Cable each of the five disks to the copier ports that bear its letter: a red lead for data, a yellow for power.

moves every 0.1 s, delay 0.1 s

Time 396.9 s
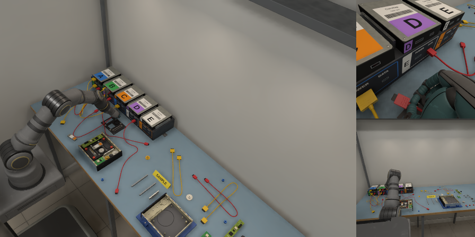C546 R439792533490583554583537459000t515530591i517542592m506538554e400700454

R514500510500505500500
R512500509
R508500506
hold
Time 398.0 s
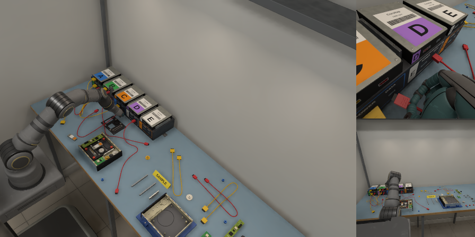C546 R443792537493583555581537455000t515530591i517542592m506538554e402705457

R504498502
R504499503
hold
R502500501500501500500
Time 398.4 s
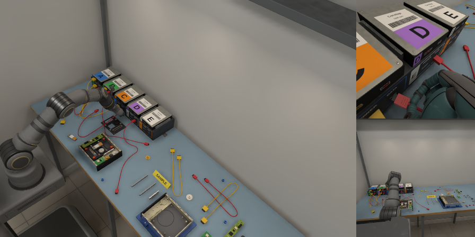C546 R444791538493583555581537455000t515530591i517542592m506538554e402705457

R501500500500505500500
R501499500500510500500
R499499500500516500500
R498499500500520500500
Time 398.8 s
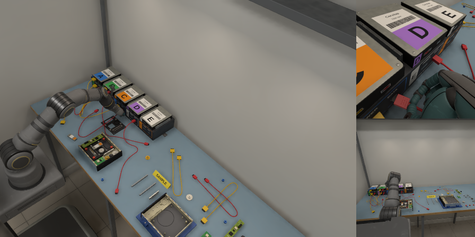C546 R445791538496583555579537450000t515530591i517542592m506538554e402706458

R496500501500523500500t500505497i501495496
R496500503500524500500
R495500504499523500500t500506497i500494496
R496499505499520501500i498496497
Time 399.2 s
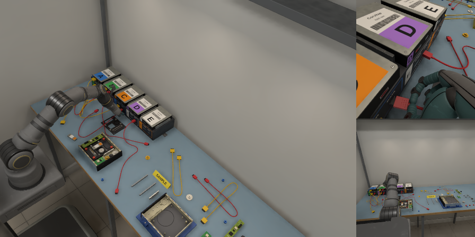C546 R444791538508583555565537434000t515530591i519541591m506538554e399708462

R498499505i498495497m500500499
R500499505499507501500t501507497i500494496
R502499505499502501500i501493495
R503499505499499501500t501508496i500493495m500500499
